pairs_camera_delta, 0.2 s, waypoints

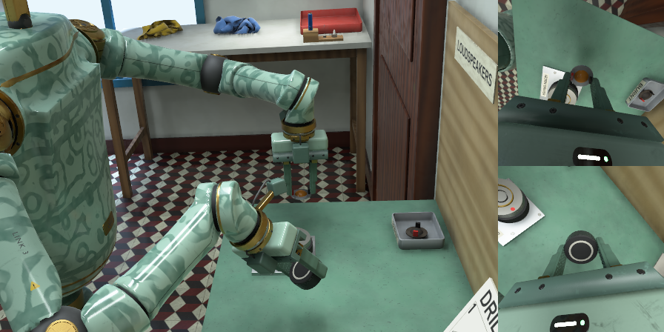R 93 174 998, 66 53 53, 69 -14 -71, 55. L 109 46 1260, 7 90 43, 100 -7 -2, 38. Base. Camera 1490, -7 -90 -43

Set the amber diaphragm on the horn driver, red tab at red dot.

R: position x=+0 y=+0 z=+0 grip=-10 | L: position x=+1 y=+4 z=-10 rotation rx=-0.7 ry=-8.1 rz=-3.8 grip=-3 | base forward=+0 left=+0 turn_left=+0.0
